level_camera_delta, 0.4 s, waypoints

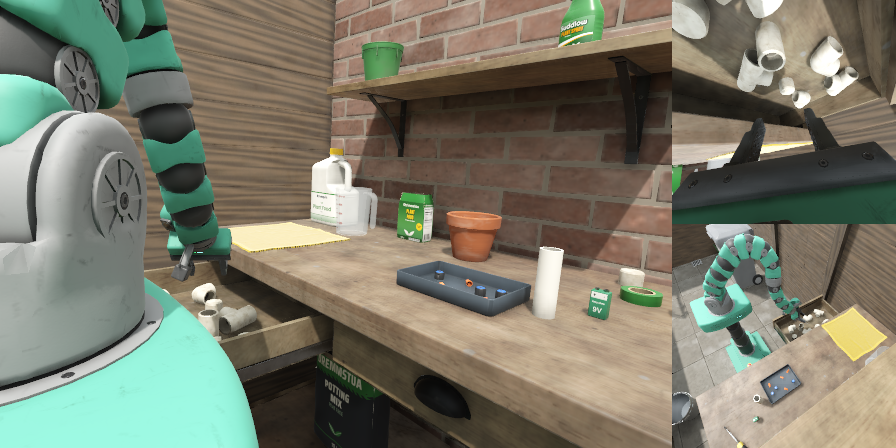R -264 243 816, -10 71 70, -99 1 -15, 55. Camera 398, 1 16 99, 100 -4 0

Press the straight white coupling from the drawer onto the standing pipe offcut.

R495563501509497502500
